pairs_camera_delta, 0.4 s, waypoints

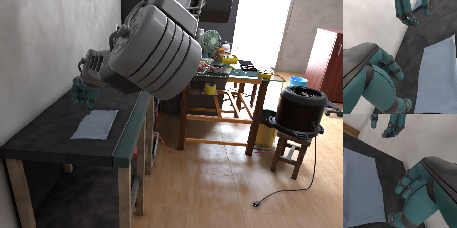R -275 -121 1059, -28 91 30, -50 13 -86, 38, tips 15 21 124, 21 73 126, 4 73 125, -12 74 121. L -276 -26 845, -28 81 51, 48 58 -66, 37, tips 15 -21 124, 21 -73 125, 4 -73 125, -13 -73 122. Base. Camera 1097, 6 -91 -42

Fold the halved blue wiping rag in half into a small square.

R: position x=-44 y=-9 z=-1 rotation rx=+9.0 ry=-17.9 rz=-17.1 grip=-1 thumb thumb_x=+0 thumb_y=+0 thumb_z=+0 middle middle_x=+0 middle_y=+1 middle_z=+0 ring ring_x=+0 ring_y=-1 ring_z=+1 | L: position x=-46 y=-6 z=-5 rotation rx=-9.0 ry=+24.7 rz=+2.8 grip=-1 thumb thumb_x=+0 thumb_y=+0 thumb_z=+0 index index_x=+0 index_y=+0 index_z=+0 middle middle_x=+0 middle_y=+0 middle_z=+0 ring ring_x=+0 ring_y=-1 ring_z=+0 | base forward=+0 left=+0 turn_left=+0.0
